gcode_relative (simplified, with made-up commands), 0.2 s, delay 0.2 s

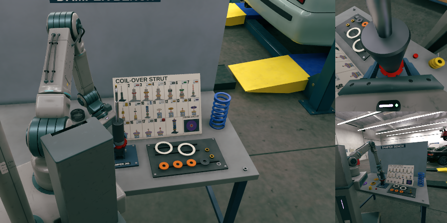R 232 -309 106, -67 -23 -71, -33 94 1, 68. Base. Camera -647 177 1053, 60 -51 -62, -61 -79 6

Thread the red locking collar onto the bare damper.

G91 G1 X0.2 Y0.0 Z0.0 A0.1 B-0.1 C-15.1 S59.0
